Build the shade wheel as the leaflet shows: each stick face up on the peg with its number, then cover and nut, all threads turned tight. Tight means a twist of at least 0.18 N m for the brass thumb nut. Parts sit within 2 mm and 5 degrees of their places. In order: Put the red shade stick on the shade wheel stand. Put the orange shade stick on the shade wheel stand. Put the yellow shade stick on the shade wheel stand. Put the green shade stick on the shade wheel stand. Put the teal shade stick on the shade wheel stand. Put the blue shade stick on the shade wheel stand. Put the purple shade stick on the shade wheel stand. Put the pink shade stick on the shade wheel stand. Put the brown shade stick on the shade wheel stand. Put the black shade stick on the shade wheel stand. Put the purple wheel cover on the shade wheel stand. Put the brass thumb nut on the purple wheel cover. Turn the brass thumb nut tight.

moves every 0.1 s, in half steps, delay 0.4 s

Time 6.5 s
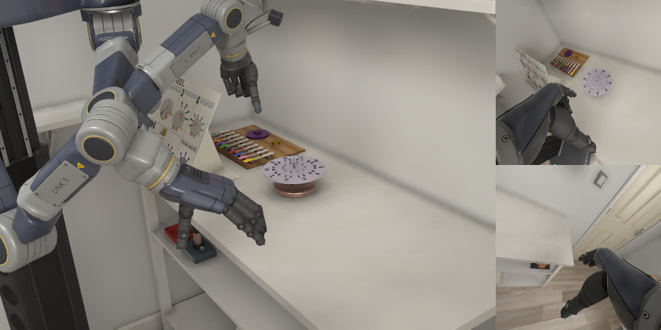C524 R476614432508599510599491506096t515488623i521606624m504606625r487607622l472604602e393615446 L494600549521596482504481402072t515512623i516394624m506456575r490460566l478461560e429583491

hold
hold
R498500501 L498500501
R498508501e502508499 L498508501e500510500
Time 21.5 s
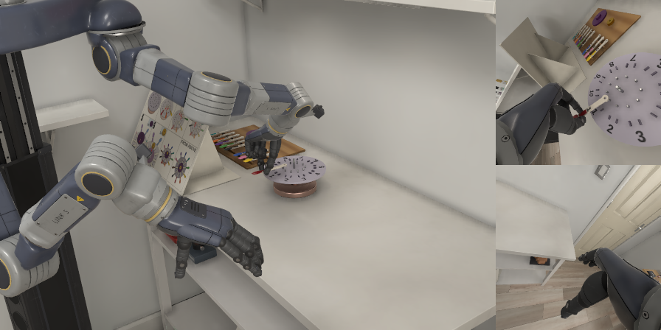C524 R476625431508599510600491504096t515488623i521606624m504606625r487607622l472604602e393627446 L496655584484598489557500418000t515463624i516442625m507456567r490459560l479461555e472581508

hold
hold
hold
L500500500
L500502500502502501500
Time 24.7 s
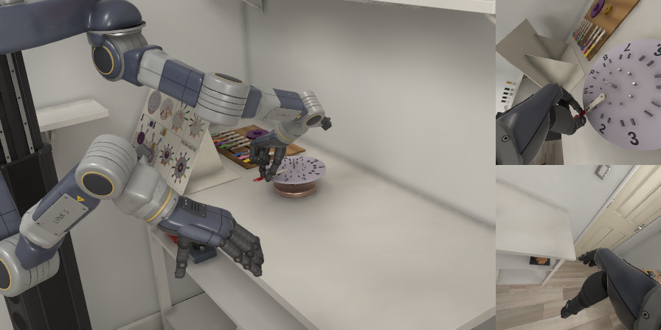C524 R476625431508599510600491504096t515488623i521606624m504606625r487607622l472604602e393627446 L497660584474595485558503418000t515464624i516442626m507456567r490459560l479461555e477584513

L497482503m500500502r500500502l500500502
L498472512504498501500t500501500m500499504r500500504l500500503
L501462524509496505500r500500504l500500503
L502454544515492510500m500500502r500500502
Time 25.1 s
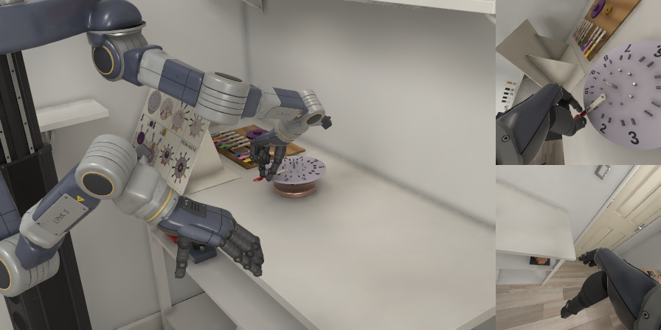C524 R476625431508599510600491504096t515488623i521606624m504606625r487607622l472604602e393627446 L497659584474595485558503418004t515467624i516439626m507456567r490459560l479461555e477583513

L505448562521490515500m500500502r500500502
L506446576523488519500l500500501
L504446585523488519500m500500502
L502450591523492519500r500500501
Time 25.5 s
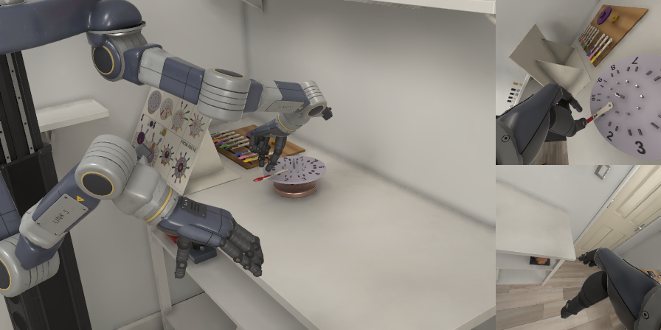C524 R476625431508599510600491504096t515488623i521606624m504606625r487607622l472604602e393627446 L497652588471595489559509420005t515468624i516439626m507455570r490460564l479461558e478582514

L497454592521494518500
L492462596518498518500m500501501
L488468597517502517500
L484478599512506513500
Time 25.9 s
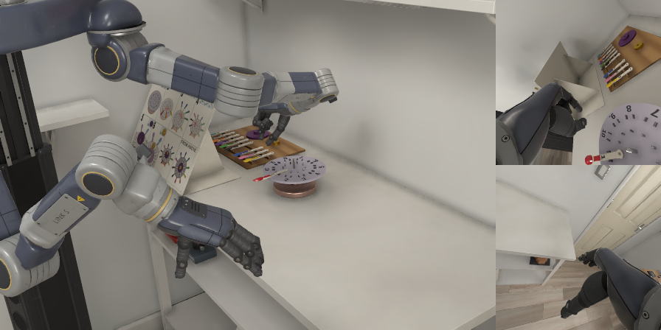C524 R476625431508599510600491504096t515488623i521606624m504606625r487607622l472604602e393627446 L498640606458591502563531429005t515468624i516439626m507455572r490460565l479461560e485584525

L478486600511508509500m500500501
L473494600509512508500
L469504597506518505500
L465514596504520501500
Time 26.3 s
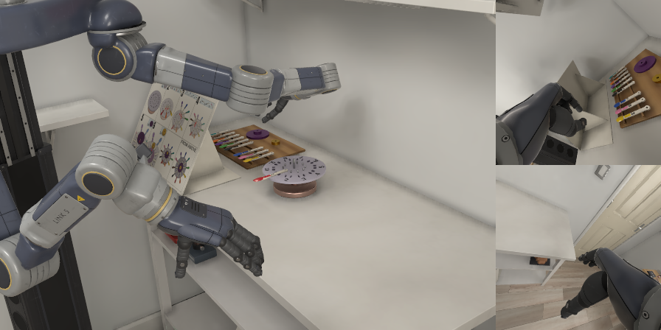C524 R476625431508599510600491504096t515488623i521606624m504606625r487607622l472604602e393627446 L496631631445582515557550434005t515468624i516439626m507456574r490460566l479461560e491589545

L461522593503522497500
L458530590498524493500
L453538586495526490500
L450544581492524488500
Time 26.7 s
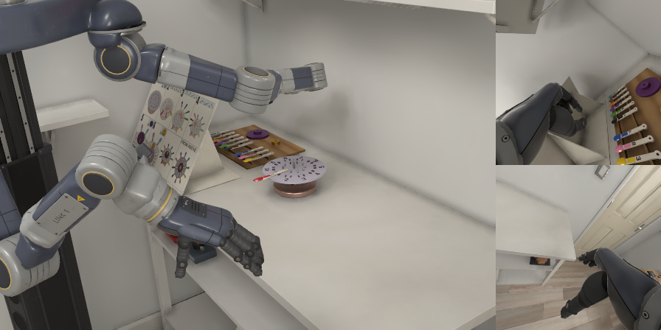C524 R476625431508599510600491504096t515488623i521606624m504606625r487607622l472604602e393627446 L491631651443579524548555432005t515468624i516439626m507456574r490460566l479461560e491592553

L446550575489522485500
L444556565482516482500
L443554554477508478500
L448546540473500477500
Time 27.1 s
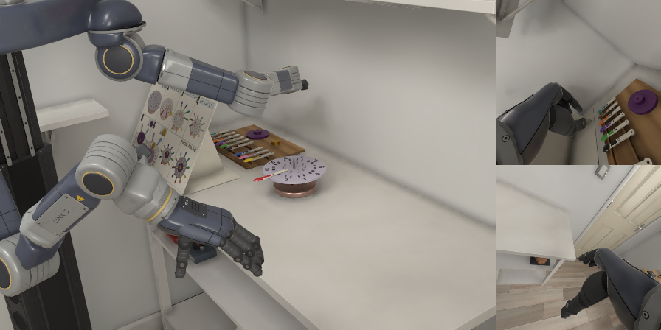C524 R476625431508599510600491504096t515488623i521606624m504606625r487607622l472604602e393627446 L482639671452582530538551423005t515468624i516439626m507456574r490460566l479461560e490596561

L454538524473494477500
L461532514474490478500
L465530510474486481500
L471530507477486483500
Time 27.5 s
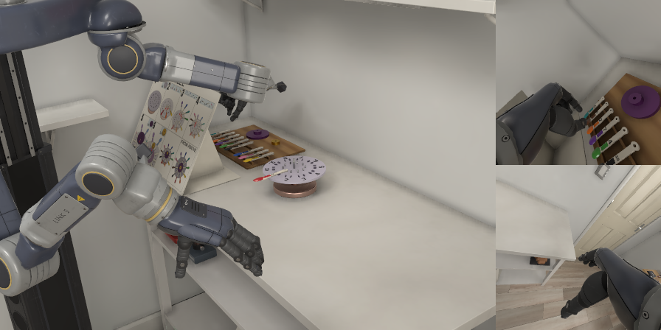C524 R476625431508599510600491505096t515488623i521606624m504606625r487607622l472604602e393627446 L469653686468593517538529412005t515468624i516439626m507456574r490460566l479461560e489590578

L476530503482490484500
L486528501489494491500
L494526500
L497518497
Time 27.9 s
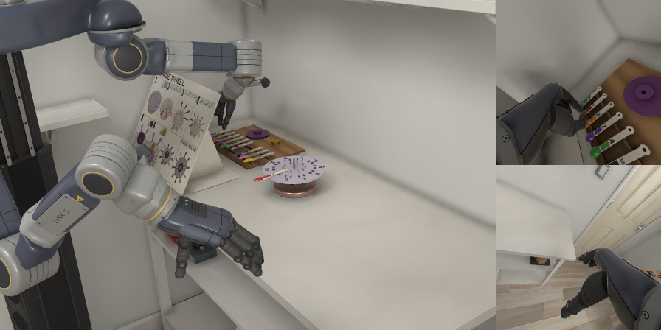C524 R476625431508599510600491504096t515488623i521606624m504606625r487607622l472604602e393627446 L463659687480598498548508413005t515468624i516439626m507456574r490460566l479461560e487583590

hold
hold
L497498500
hold
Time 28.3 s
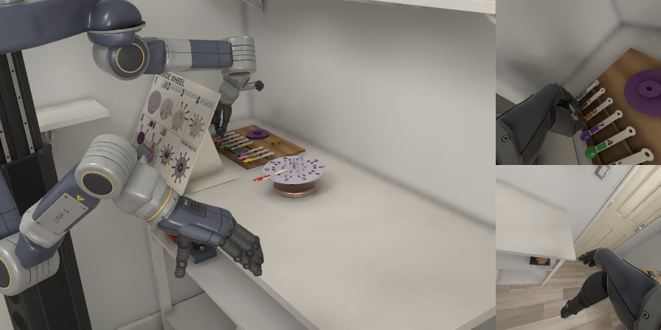C524 R476625431508599510600491504096t515488623i521606624m504606625r487607622l472604602e393627446 L461666687485598491551500414005t515468624i516439626m507456574r490460566l479461560e483583597

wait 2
L497510497500498500500
L497522497
L497520500
L497514500
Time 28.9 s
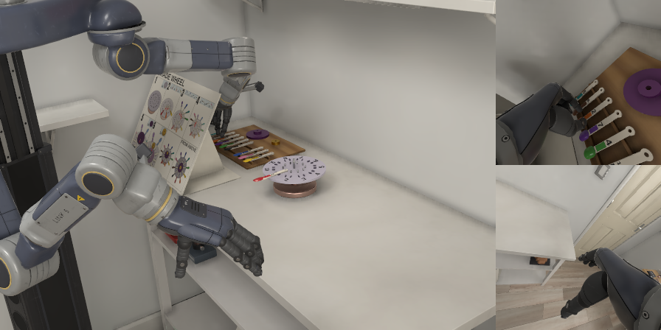C524 R476625431508599510600491504096t515488623i521606624m504606625r487607622l472604602e393627446 L461666688485599491551500414005t515468624i516439626m507456574r490460566l479461560e483583597

hold
L498500499
hold
hold
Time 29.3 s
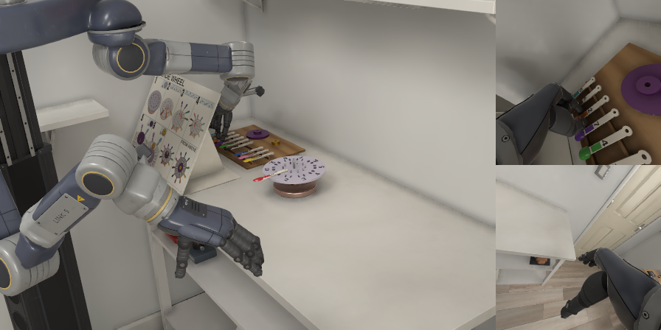C524 R476625431508599510600491504096t515488623i521606624m504606625r487607622l472604602e393627446 L461670687485598491552500415005t515468624i516439626m507456574r490460566l479461560e482586598

Lt500496500i500505500
Lt500495500i500506500
Lt500495500i500507500
Lt501499500
Lt501495498i501507497m500500499r500500499l500500499
Lt501493497i502508496m500500497r500500497l501500497
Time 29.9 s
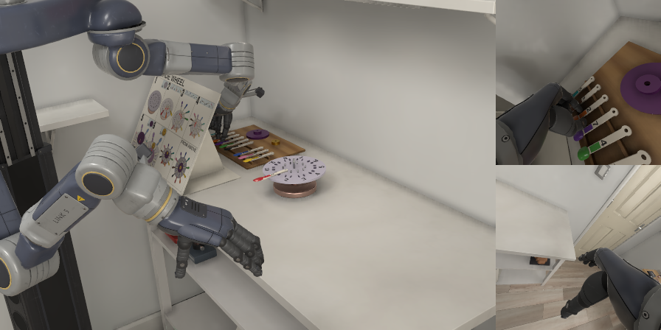C524 R476625431508599510600491504096t515488623i521606624m504606625r487607622l472604602e393627446 L461671687485598491552500415002t515466624i516441626m507456574r490460566l479461560e482587598

Lt500490497i501508497
Lm500500497r500500497
Lt501491498i501508498m500500497r500500497l500500497
Lm500500497
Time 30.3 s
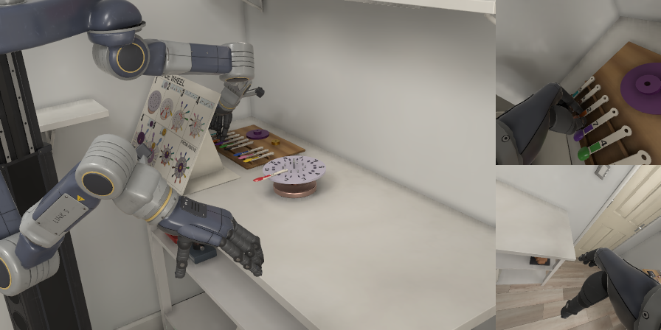C524 R476625431508599510600491504096t515488623i521606624m504606625r487607622l472604602e393627446 L461671687485599491552500415000t515466625i516444626m507456574r490460566l479461560e482587598

Li502509497m500500497r500500497
Lm500500497l501500500
Lt501493498i501508498
hold
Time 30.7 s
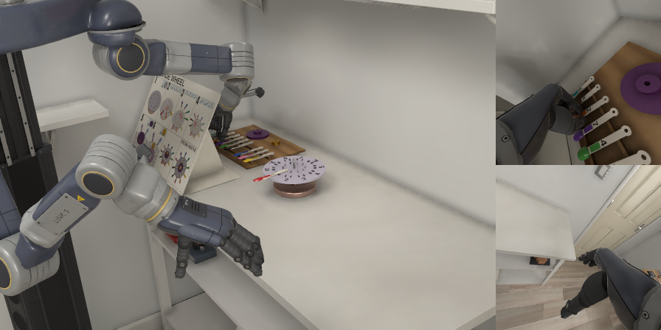C524 R476625431508599510600491504096t515488623i521606624m504606625r487607622l472604602e393627446 L461671687485598491552500415000t514464624i516443626m507456570r490460562l479461556e482587598

hold
hold
hold
hold
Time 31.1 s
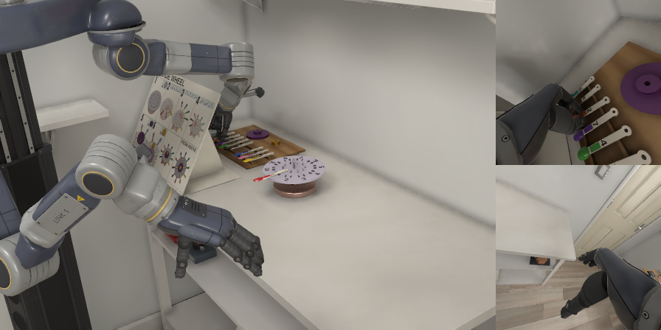C524 R476625431508599510600491504096t515488623i521606624m504606625r487607622l472604602e393627446 L461671687485598491552500415000t515464624i517444626m507456567r491460560l479461555e482587598

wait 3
L500480497
L504460493500498500500
L519456469500490500500
L534462442500482500500
L546470424500478500500
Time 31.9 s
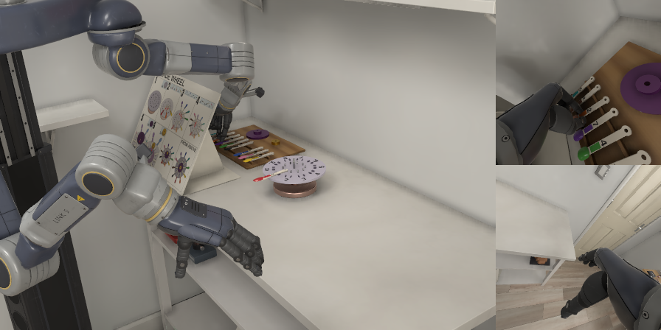C524 R476625431508599510600491504096t515488623i521606624m504606625r487607622l472604602e393627446 L461671687485599491552500415000t515464624i516444626m507456567r491460560l479461555e482587598

L551478415500476500500
L553480414500476500500
L553480414498476499500
L553480414498478499500
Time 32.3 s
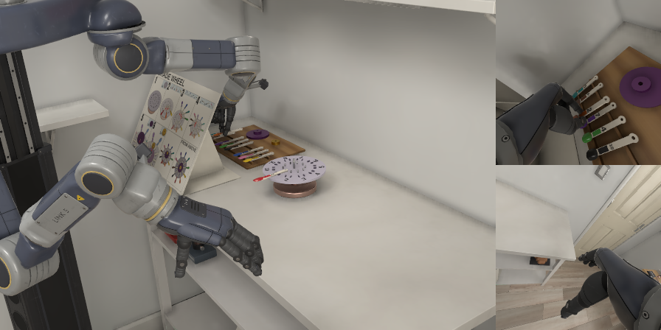C524 R476625431508599510600491504096t515488623i521606624m504606625r487607622l472604602e393627446 L466663680486599490558500419000t515464624i516444626m507456567r491460560l479461555e487581591

L551478412498478499500
L550476411500478500500
L547476411499480502500
L544480409497480500500
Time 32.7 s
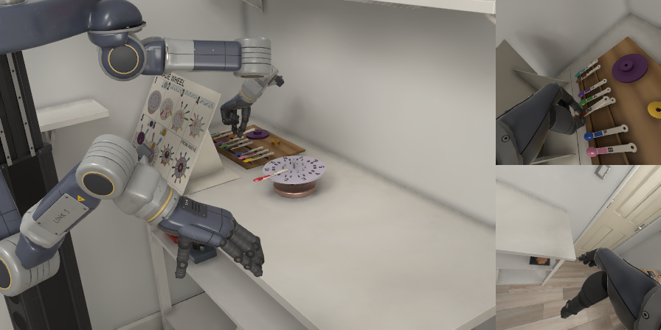C524 R476625431508599510600491504096t515488623i521606624m504606625r487607622l472604602e393627446 L480657659489599488573500432000t515464624i516444626m507456567r491460560l479461555e493578571

L541484406498480499500
L535488404498482499500
L530492400498482499500
L524496397500482500500
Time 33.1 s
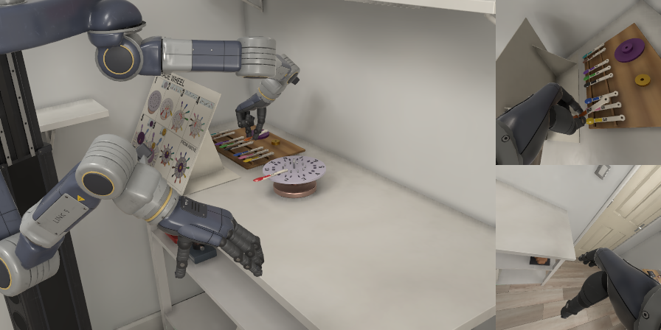C524 R476625431508599510600491504096t515488623i521606624m504606625r487607622l472604602e393627446 L490653641491599487582500443000t515464624i516444626m507456567r491460560l479461555e495576561

L520498399500484500500
L520498399497486500500
L519500398497488500500
L517502396500490500500
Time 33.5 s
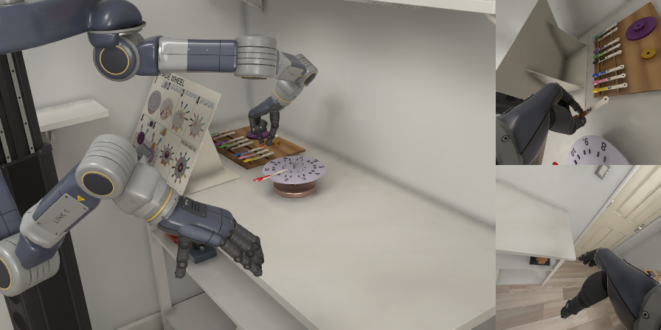C524 R476625431508599510600491504096t515488623i521606624m504606625r487607622l472604602e393627446 L498651619494599486590499455000t515464624i516444626m507456567r491460560l479461555e494573547

L517502399500490500500
L516502414498492499500
L512506431498494499500
L507514458
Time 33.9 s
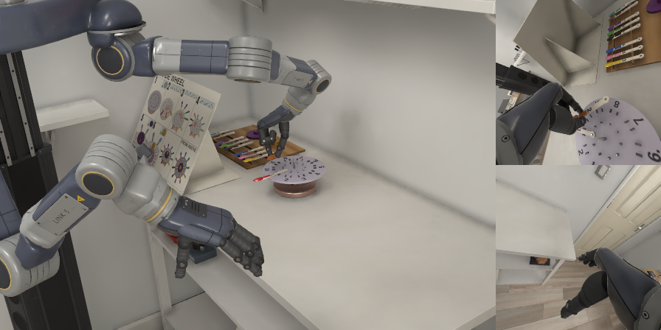C524 R476625431508599510600491504096t515488623i521606624m504606625r487607622l472604602e393627446 L504651594495599485594500466000t515464624i516444626m507456567r491460560l479461555e489570531

L501520483
L498514496
hold
L497498500
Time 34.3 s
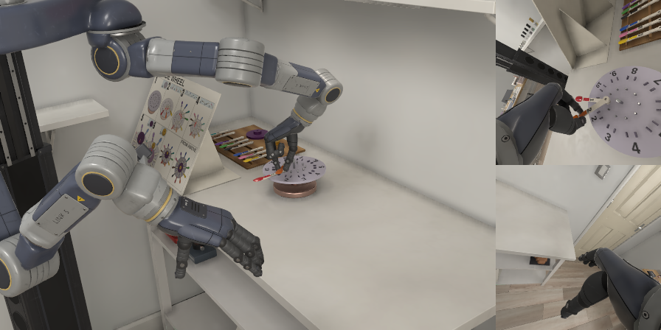C524 R476625431508599510600491504096t515488623i521606624m504606625r487607622l472604602e393627446 L508652576496599485596499472000t515464624i516444626m507456567r491460560l479461555e486570524

L497498500500498500500
hold
hold
L497500500497502500500
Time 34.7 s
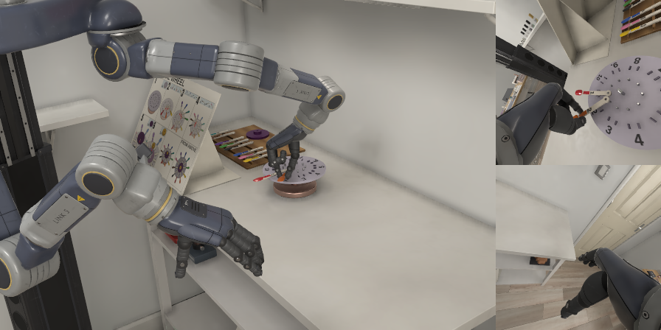C524 R476625431508599510600491505096t515488623i521606624m504606625r487607622l472604602e393627446 L508655575496599485596499472000t515464624i516444626m507456567r491460560l479461555e486571524

L497502500495502503500
L497504500495502503500
L497502500496502502500
L497500500497500500500
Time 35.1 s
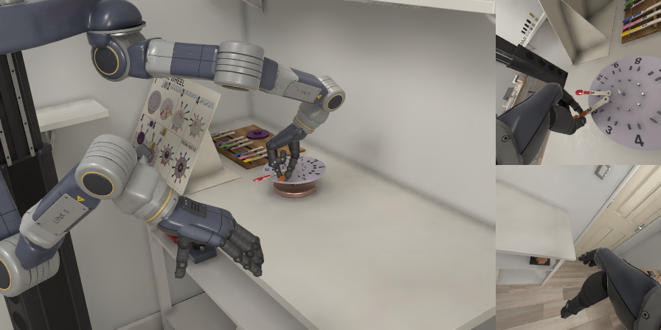C524 R476625431508599510600491504096t515488623i521606624m504606625r487607622l472604602e393627446 L508655575496599485596500472000t515464624i516444626m507456567r491460560l479461555e486571525

hold
hold
hold
hold
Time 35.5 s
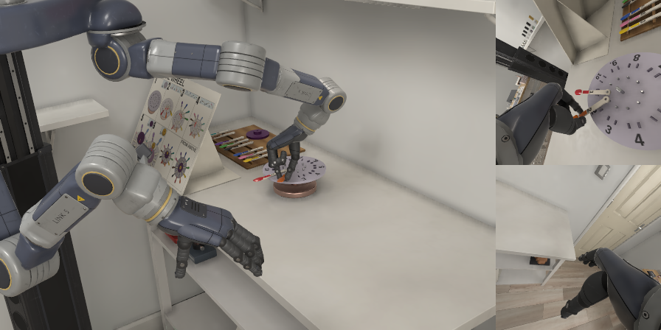C524 R476625431508599510600491504096t515488623i521606624m504606625r487607622l472604602e393627446 L508656575494598481596500471000t515464624i516444626m507456567r491460560l479461555e487571526

L497504500499502502500
L497510500500502503500
L497510500
L499504502
L497502503
L497502503
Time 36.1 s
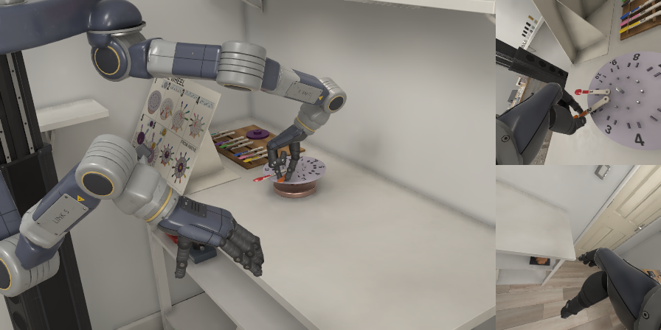C524 R476625431508599510600491504096t515488623i521606624m504606625r487607622l472604602e393627446 L508656574493598481596501471000t515464624i516444626m507456567r491460560l479461555e487572527

L499504502497500500500
L498504499496500502500
L497502500
L497500500498500499500
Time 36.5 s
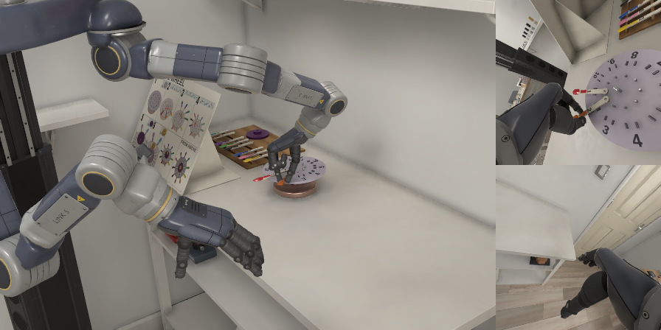C524 R476625431508599510600491504096t515488623i521606624m504606625r487607622l472604602e393627446 L508658575493598481596502471000t515464624i516444626m507456567r491460560l479461555e487573527

hold
hold
Lt501496499i501504499
L497496500t499500500i500501500
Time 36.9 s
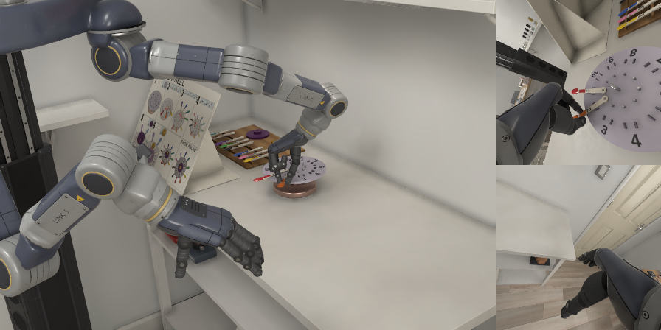C524 R476625431508599510600491504096t515488623i521606624m504606625r487607622l472604602e393627446 L508659575492597479596502470000t515464624i516444626m507456567r491460560l479461555e488574529

Lt500502500i500499500
L497496500t500503500i499498500
L497496500t500504500i499496500
L497494500t500504500i499493499m500500502r500500502l500500501
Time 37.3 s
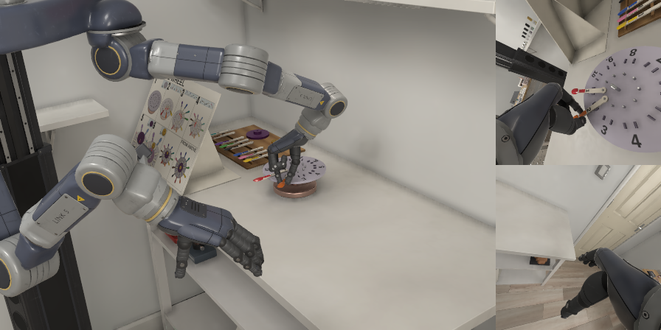C524 R476625431508599510600491504096t515488623i521606624m504606625r487607622l472604602e393627446 L508659575492597479596501470000t515464625i516443627m507456567r491460560l479461555e488574529

L497488500t501502500i500496499m500500505r500500503l500500502
L499482502t501500500m500500505r500500504
L495476512500504500500m499500505r499499503l500500502
L491474526500508500500t500499500i500501500m499500502r500500502l500500502
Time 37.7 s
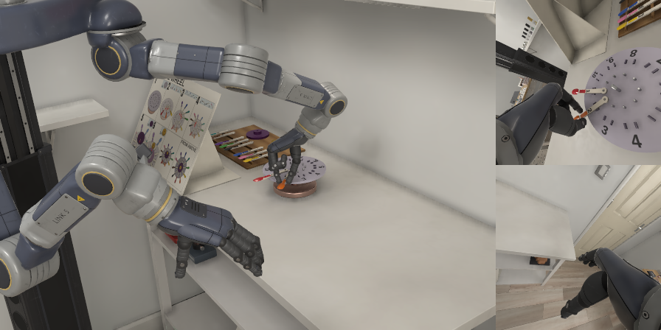C524 R476625431508599510600491504096t515488623i521606624m504606625r487607622l472604602e393627446 L508658575492597479596501470005t514468625i515440627m507456567r491460560l479461555e488573529

L484478550501514498500m500500502r500500502
L480484573501520498500r500500502l500500502
L479488587503524500500
L479492592503526500500
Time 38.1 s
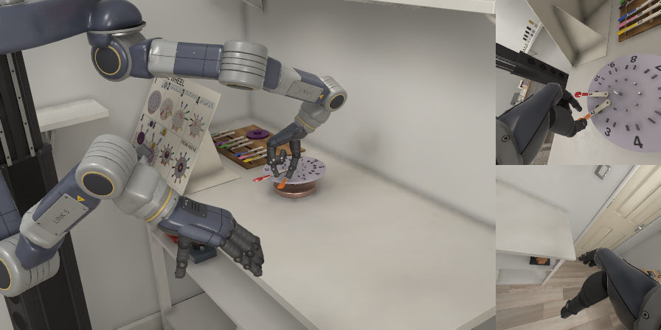C524 R476625431508599510600491504096t515488623i521606624m504606625r487607622l472604602e393627446 L507654577492597479595501468007t515469625i516437626m506456573r490460564l479461557e488572528

L479492595503526497500
L479492595503526497500
L479494595503528497500
L476500593503530497500
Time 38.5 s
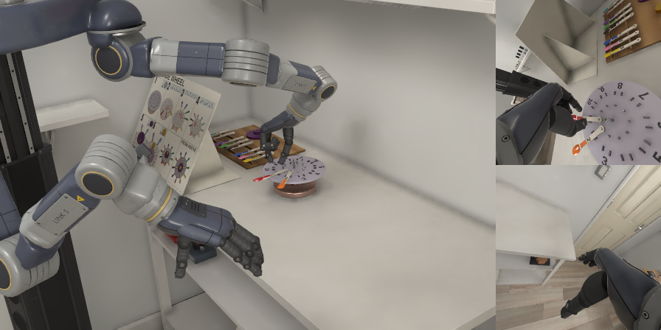C524 R476625431508599510600491504096t515488623i521606624m504606625r487607622l472604602e393627446 L503651596489598482587501451006t515469625i516438626m507456574r490460566l479461559e490572533

L472508592503530497500
L467516588503530500500
L466528584503530500500
L465540578503528497500
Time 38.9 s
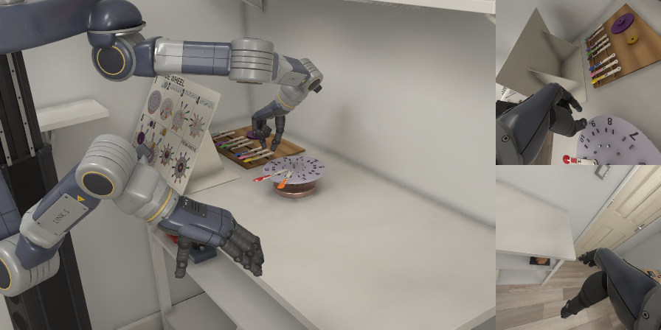C524 R476625431508599510600491504096t515488623i521606624m504606625r487607622l472604602e393627446 L499651618487598485575500434006t515469625i516438626m507456574r490460566l479461559e492573541

L471546559501520496500
L479546537501514498500
L489538517501508498500
L495528503
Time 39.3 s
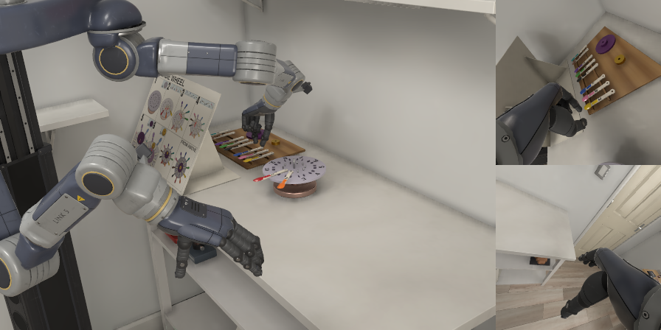C524 R476625431508599510600491504096t515488623i521606624m504606625r487607622l472604602e393627446 L492657637485598489558500419006t515469625i516438626m507456574r490460566l479461559e494577551

L497516500
hold
hold
L498498499
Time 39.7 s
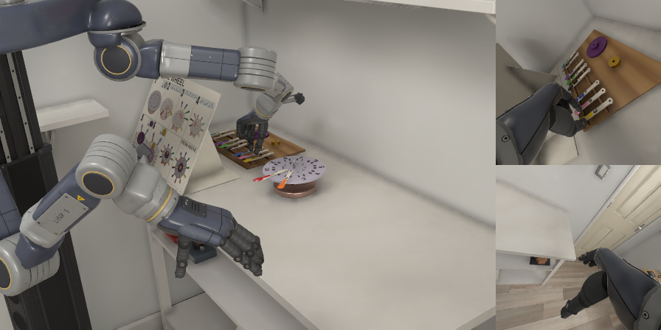C524 R476625431508599510600491504096t515488623i521606624m504606625r487607622l472604602e393627446 L489665642485598490553499415006t515469625i516438626m507456574r490460566l479461559e494581555

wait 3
L496510499
L496520499
L496520499
L497514500
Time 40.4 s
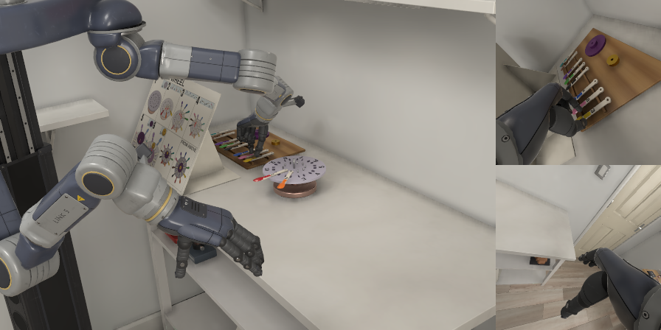C524 R476625431508599510600491504096t515488623i521606624m504606625r487607622l472604602e393627446 L489666642485598490553500415006t515469625i516438626m507456574r490460566l479461559e494582555

L497506500
hold
L497500497501502498500
hold
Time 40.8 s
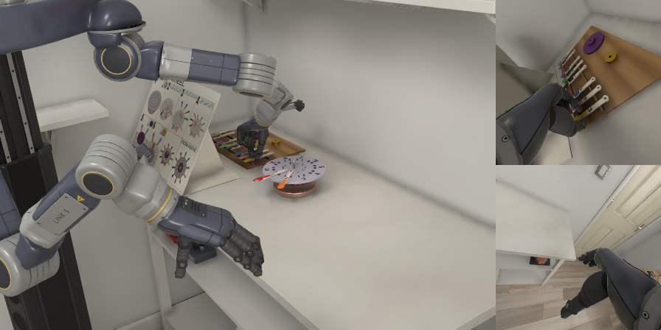C524 R476625431508599510600491504096t515488623i521606624m504606625r487607622l472604602e393627446 L489670642485598490553500415006t515469625i516438626m507456574r490460566l479461559e493585556

L497498500500500500500
hold
hold
Lt500495500i500505500
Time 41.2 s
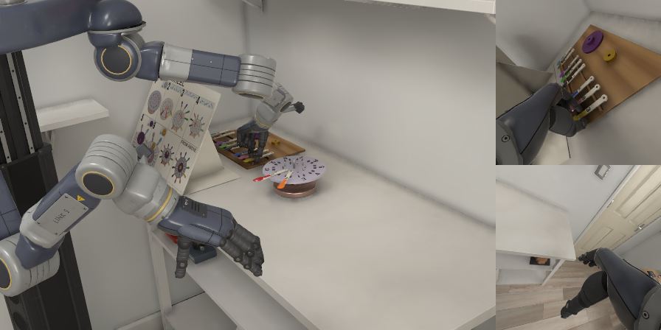C524 R476625431508599510600491504096t515488623i521606624m504606625r487607622l472604602e393627446 L489671642485599491552500415006t515469625i516438626m507456574r490460566l479461559e493585555

Lt500494500i500506500
Lt500494500i501506500
Li501505500
Lt501495498i501506498
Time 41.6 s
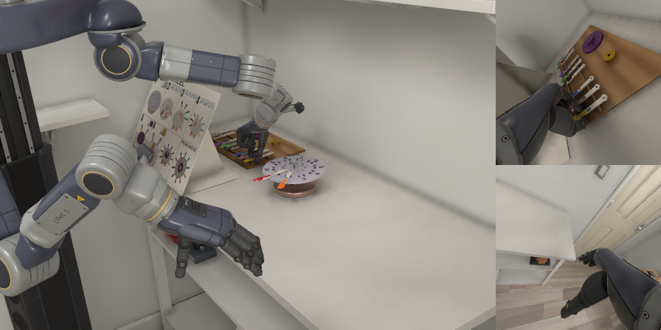C524 R476625431508599510600491504096t515488623i521606624m504606625r487607622l472604602e393627446 L489671642485598491552500415006t515468625i516438626m507456574r490460566l479461559e493585556

Lt501493497i501508497m500500497r500500497l501500498
hold
Lt500490498i501509498m500500497r500500497l501500497
Lm500500497r500500497l500500497
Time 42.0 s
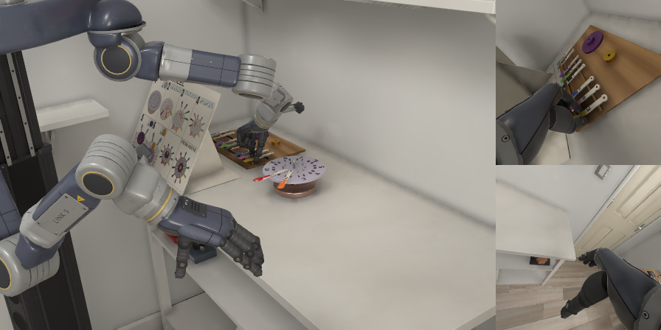C524 R476625431508599510600491504096t515488623i521606624m504606625r487607622l472604602e393627446 L489671642485598491552500415000t515464625i516442627m507456574r490460566l479461559e493585556

Lt501491498m500500497r500500497
hold
Lm500500497r500499498l501501500
Lt501493498i501508497m500500498
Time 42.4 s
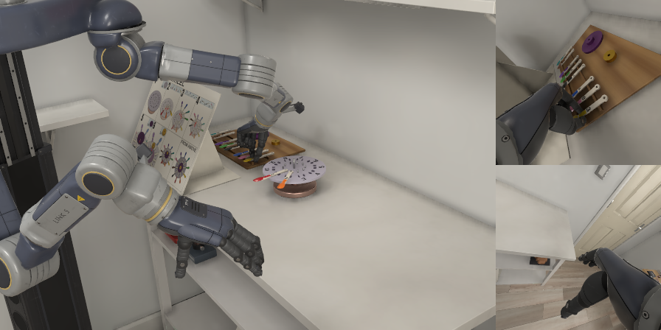C524 R476625431508599510600491504096t515488623i521606624m504606625r487607622l472604602e393627446 L489671642485598491552500415000t515464625i516443626m507456571r490460563l479461557e493585556

hold
Ll501500501
hold
hold
hold
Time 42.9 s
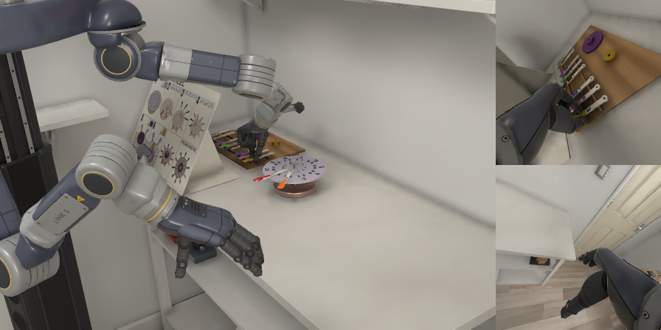C524 R476625431508599510600491504096t515488623i521606624m504606625r487607622l472604602e393627446 L489671642485598491552500415000t515464625i516443626m507456566r490459560l479462555e493585556

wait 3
L498478499
L501460493500496500500
L508454478500486500500
L518454463500476500500
L525460455500468500500
